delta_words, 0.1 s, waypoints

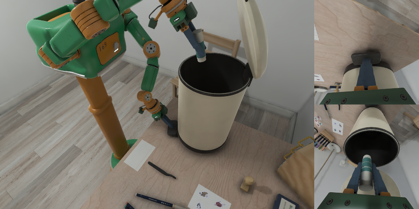R 120 291 504, 55 82 -16, 27 1 96, 28. L 18 723 531, 50 86 -8, 14 0 99, 0. Camera 757, -5 73 68, 100 7 0

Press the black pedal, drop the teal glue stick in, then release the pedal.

R down 1 near 1 tipaway 0 close 27 L left 1 down 6 near 1 tipleft 1
